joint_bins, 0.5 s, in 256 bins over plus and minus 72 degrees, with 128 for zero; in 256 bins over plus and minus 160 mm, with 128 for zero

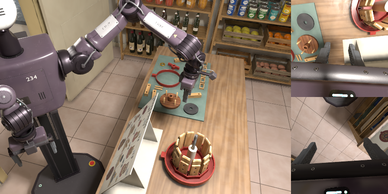R joints 152 13 -126 130 -37 36 -155, 321 -35 1097, 0 0 -100, 0 100 0, 110. L joints 7 126 -28 89 -70 36 -60, 327 620 1118, 0 0 -100, 59 -81 0, 42. Torso joints 782. Base. Camera 913 80 1856, -63 35 -70, 47 88 2

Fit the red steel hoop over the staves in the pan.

128 128 128 128 128 128 128 255 163 138 81 138 137 125 114 97 127 128 128 128
